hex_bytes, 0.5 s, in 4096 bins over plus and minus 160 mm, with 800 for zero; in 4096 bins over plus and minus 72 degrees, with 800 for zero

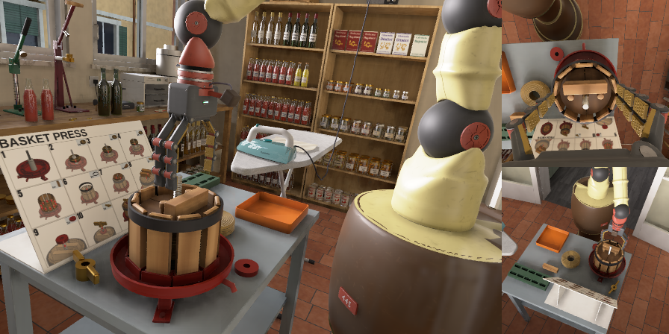R -99 217 615, -1 100 0, -45 0 -89, 124. Base. Camera 460, 3 29 96, 99 -11 0

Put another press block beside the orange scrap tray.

7F87F09028008008000F0800800800
